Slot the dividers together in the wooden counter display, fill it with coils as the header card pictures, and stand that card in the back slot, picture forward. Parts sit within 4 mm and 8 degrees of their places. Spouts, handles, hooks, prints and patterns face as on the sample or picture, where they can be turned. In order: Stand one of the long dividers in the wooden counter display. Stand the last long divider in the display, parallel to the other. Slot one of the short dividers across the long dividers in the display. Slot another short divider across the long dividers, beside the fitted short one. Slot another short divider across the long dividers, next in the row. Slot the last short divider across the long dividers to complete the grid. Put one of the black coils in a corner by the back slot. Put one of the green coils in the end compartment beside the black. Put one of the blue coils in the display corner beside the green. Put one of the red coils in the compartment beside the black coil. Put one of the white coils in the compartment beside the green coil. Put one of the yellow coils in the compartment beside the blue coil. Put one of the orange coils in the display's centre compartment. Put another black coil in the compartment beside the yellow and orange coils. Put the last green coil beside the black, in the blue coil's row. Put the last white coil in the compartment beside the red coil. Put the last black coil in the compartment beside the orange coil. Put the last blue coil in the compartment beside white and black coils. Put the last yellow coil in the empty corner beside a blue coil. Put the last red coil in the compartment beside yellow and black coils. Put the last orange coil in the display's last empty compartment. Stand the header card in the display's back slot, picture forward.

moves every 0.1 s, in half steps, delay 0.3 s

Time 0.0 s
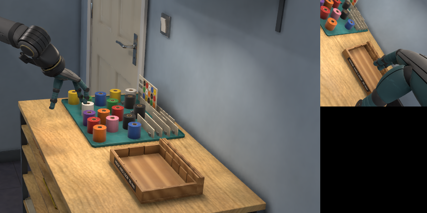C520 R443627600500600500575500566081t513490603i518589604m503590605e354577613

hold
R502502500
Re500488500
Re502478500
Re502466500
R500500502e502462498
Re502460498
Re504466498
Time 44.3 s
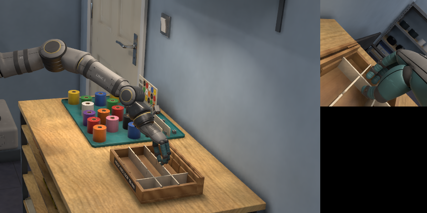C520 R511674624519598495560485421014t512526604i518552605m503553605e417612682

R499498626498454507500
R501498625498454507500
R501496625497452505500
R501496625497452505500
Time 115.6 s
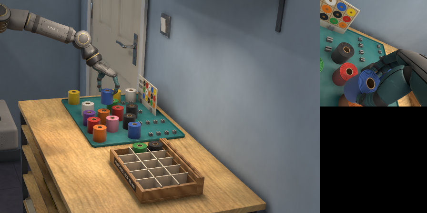C520 R458664737500600501596500473041t513511605i518565605m503565605e359597722

R534496366498506500500
R533496364500508500500
R533498364
R533498364500506500500
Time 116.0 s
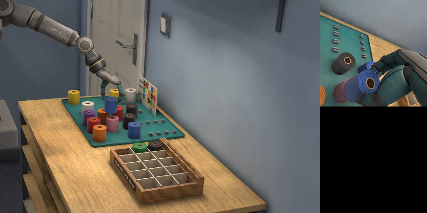C520 R464664714499600500595501469041t513511605i518565605m503565605e365590716

R536498366500506498500
R536498366500508498500
R536496366500508500500
R533496364500506500500
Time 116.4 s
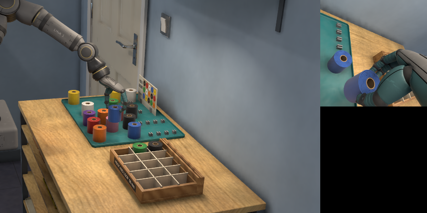C520 R470664689500600500594501465041t513511605i518565605m503565605e375582704

R534496366500506500500
R534496366500506500500
R530504384500506500500
R522520410
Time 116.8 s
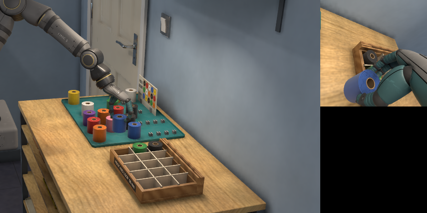C520 R475663669500600500593501462041t513511605i518565605m503565605e382580696

R512526446
R506520474
R502508491500502498500
hold
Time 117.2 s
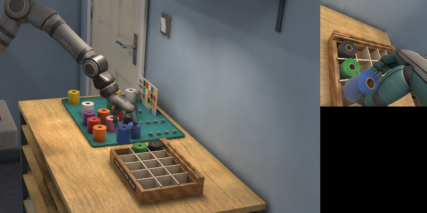C520 R480665651499600501591501459041t513511605i518565605m503565605e391580685

R500500500
hold
hold
hold
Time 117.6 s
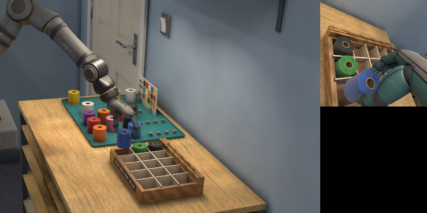C520 R481667649500600500591500459041t513511605i518565605m503565605e393580683

R500500502
hold
hold
R500500500
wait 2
R502508500
R504516499
R504526499
R502534500
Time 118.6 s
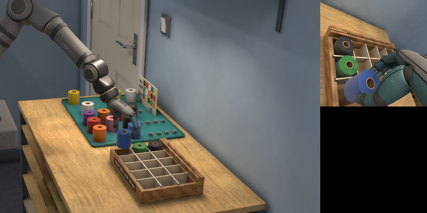C520 R481667649500600500591500459041t513511605i518565605m503565605e393581683

R500544500
R500552500
R500552500
R500546500t500517497
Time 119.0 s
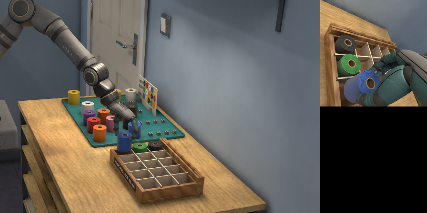C520 R481670649500600500591500459041t513511605i518565605m503565605e395582683

R500532500
hold
hold
hold
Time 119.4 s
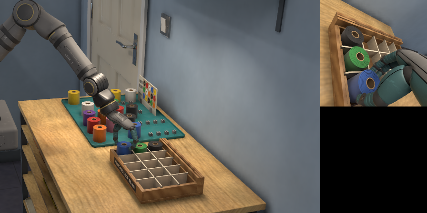C520 R481679649500600500591500459041t513511604i518565605m503565605e399584681

R500500500t501513498i500492499m501495499
R500498500t500504500i500497500m500498500
Rt500499500i500501500m500501500
Rt500499500i500501500
Rt500499500i500502500m500502500
Rt500498500i500502500m500503500
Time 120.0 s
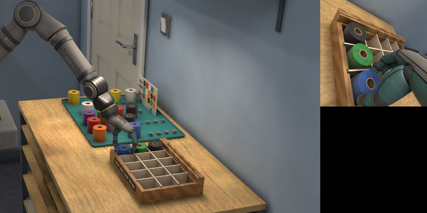C520 R481681649500600500591500459043t512510604i518566605m503566605e399585680

Rt500497500i500503500m500504500
Rt500498500i500503500
R500486500t501500500
R499460502
R496444526t501497500i500504500m501504500
R492444562502502500500e457488562
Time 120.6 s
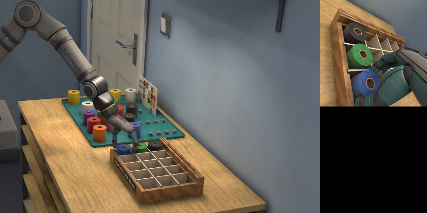C520 R481680649500600500591500459051t512507604i518570605m503571605e399584680

R487462600506504499500e453496579
R484480623507504496500e451506588
R482494632507504496500e451514586
R481500634507504496500
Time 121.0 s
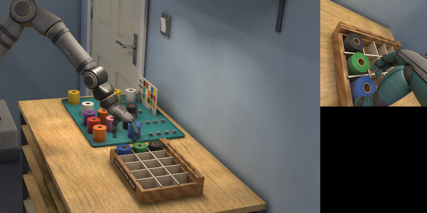C520 R480672657501600502591500458057t513504604i518574605m504574605e393582688

R481502636507506496500
R481502636507506496500
R483502636507506496500
R483502634507504496500
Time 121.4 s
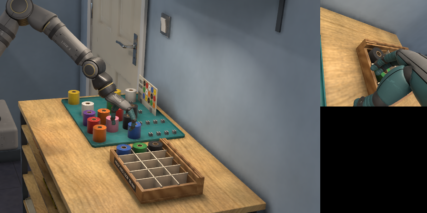C520 R477671680503600506589500455058t513504604i518574605m504574605e385585703

R483502634507504496500
R481502636509504496500
R481502636509506496500
R481502634509506496500
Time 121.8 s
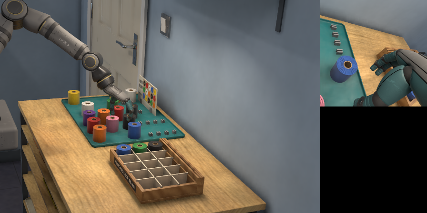C520 R474672700506599509588500453058t513504604i518574605m504574605e378590712

R483504634507506496500
R482502632507504496500
R485510617507504496500
R488524587e487550524
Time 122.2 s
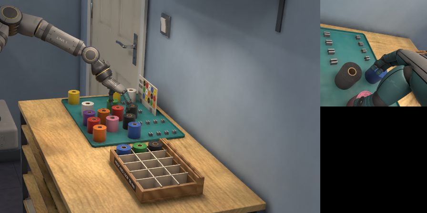C520 R471672723508599514587500450058t513504604i518574605m504574605e370599721

R494528551504502499500
R497520523
hold
hold
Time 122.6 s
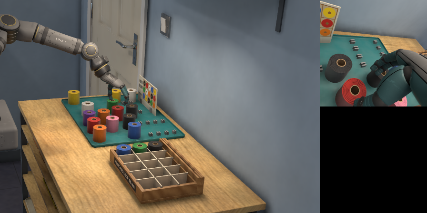C520 R468674742511598517585500448058t513504604i518574605m504574605e366608727

R501500498
hold
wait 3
R501498496
hold
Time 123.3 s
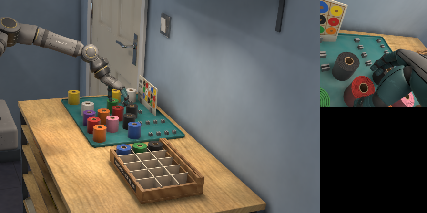C520 R468676744511598518585500448058t513504604i518574605m504574605e366611728

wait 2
R501514498
R501528498t500503500i500497500m500497500
R501538498t500505500i500495500m500495500
R501536498t500505500m500495500
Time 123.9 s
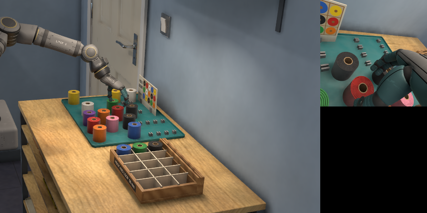C520 R468676744511598518585500448058t513504604i518574605m504574605e366610728

R500524498t500505500i500495500m500495500
Rt500505500i500495500m500495500
Ri500495500m500495500
Rt500499500i499500500m500498500
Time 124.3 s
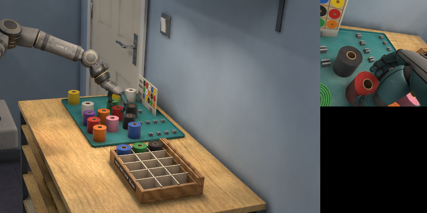C520 R468682744511598518585500448047t513509604i518569605m504569605e367613728

Rt500506500i500497500
Rt500513499i500493499m500497499
Rt501518497i500489498m500495498
Rt501516497
R501484498t501517497i499488498m500493499
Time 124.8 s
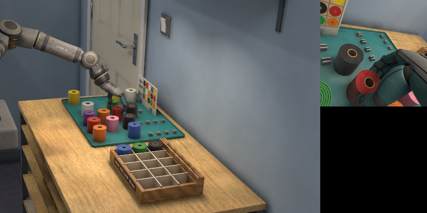C520 R468683744511598518585500448043t513511605i518567605m504566605e367613729

R503458495
R508428482
R517408461
R531412431
R544434403500502500500
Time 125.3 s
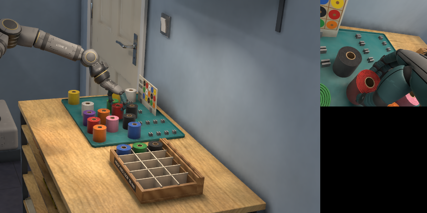C520 R468677743511598518585500448042t513512604i518566605m503566605e366610728

R554464382e542458469
R557482371500502500500
R559492369500502500500
R557496369
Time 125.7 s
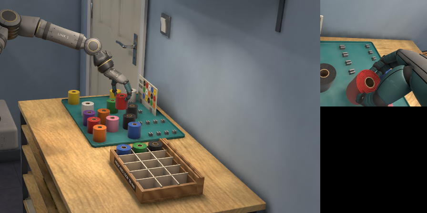C520 R473666732511598518585500447042t513512604i518566605m503566605e368603724

R559496369500502500500
R557496369
R559496370500502500500
R557496371
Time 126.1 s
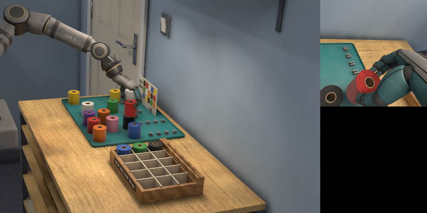C520 R484664707511598518584500446042t513512604i518566605m503566605e381595715

R559496370500502498500
R557496369500502498500e567504435
R559496369
R557496371500502500500
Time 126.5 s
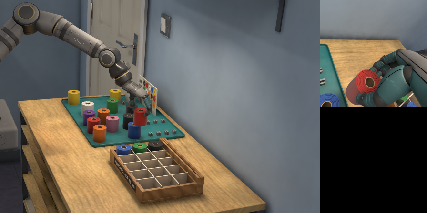C520 R493664689511598517584501446042t513512604i518566605m503566605e390593707

R557496371
R555496371500504500500t500517497
R548504385
R537520415
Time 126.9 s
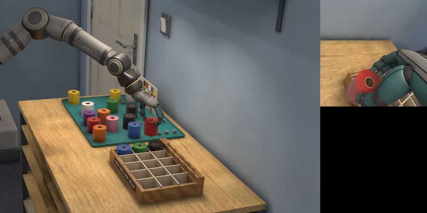C520 R503663667511598517583500445042t513512604i518566605m503566605e401594695

R524526447
hold
hold
hold
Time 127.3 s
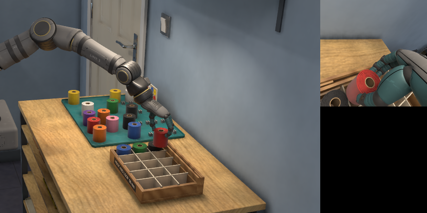C520 R510665649511598517583501444042t513512604i518566605m503566605e411599683

R500500500
hold
hold
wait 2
R499500502
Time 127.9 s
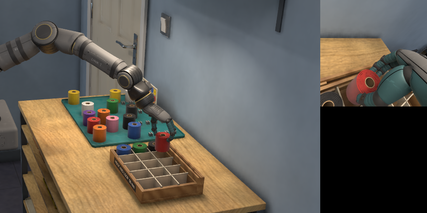C520 R511667647512598517583500444042t513512604i518566605m503566605e413601680

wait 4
R500506498
R500514498
R500524498
R500534498
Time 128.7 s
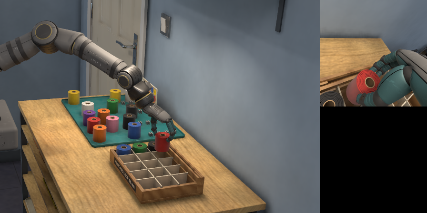C520 R511667647512598517583500444042t513512604i518566605m503566605e413601681

R500544500
R500552500
R500552500
R500546500
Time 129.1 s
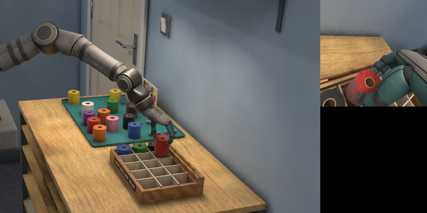C520 R511670647512598517583500444042t513512604i518566605m503566605e413602680

R500530500
hold
hold
hold
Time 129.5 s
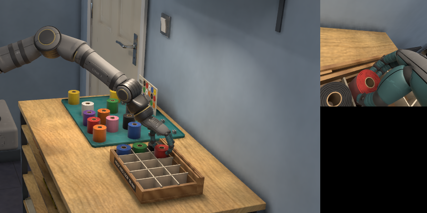C520 R511679647511598517583500444042t513512604i518566605m503566605e415605680

Rt500509499i500494499m500497499
R500500500t501500500i500499500m500499500
Rt500499500i500501500m500501500
Rt500499500i500502500m500502500
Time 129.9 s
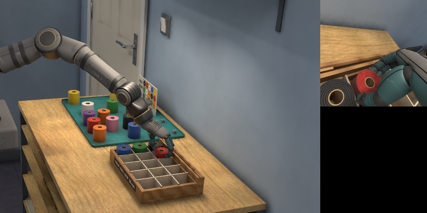C520 R511681647512598517583500444042t513512604i518566605m503566605e415606679

Rt500499500i500503500m500503500
Rt500498500i500503500m500504500
Rt500497500m500504500
Rt500498500m500504500
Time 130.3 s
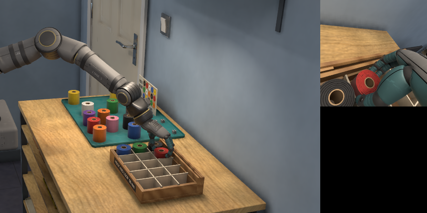C520 R511681647512598517583500444046t513509604i518568605m503567605e415606680

R500482500m500502500
R497456503
R483440525t500497500i500504500m500503500e476464528
R458444557499498502500e458452555
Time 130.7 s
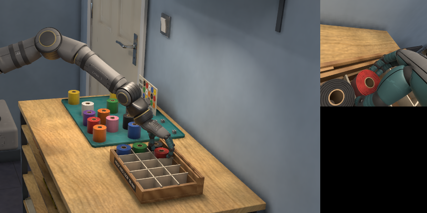C520 R511681647511598517583500444051t513507604i518570605m503572605e415606679

R437462589497498503500e440446576
R423480609495498503500
R417494617495500503500
R416500619495498505500
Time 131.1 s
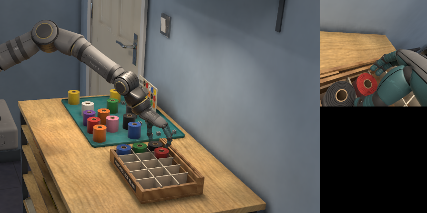C520 R507672652511598517583500444057t513505605i518574605m503574605e412601683

R414502620493498506500
R416504619493498506500
R416502619
R416502619495500505500
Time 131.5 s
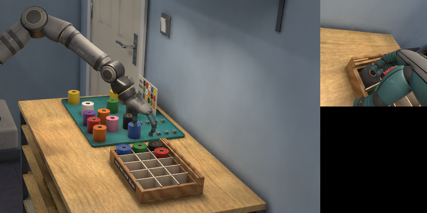C520 R494671672509599514583500445057t513504604i518574605m503575605e400593697

R416502619495498505500e401524575
R418502619493498506500e400532570
R418502621493498504500
R418502619493498504500
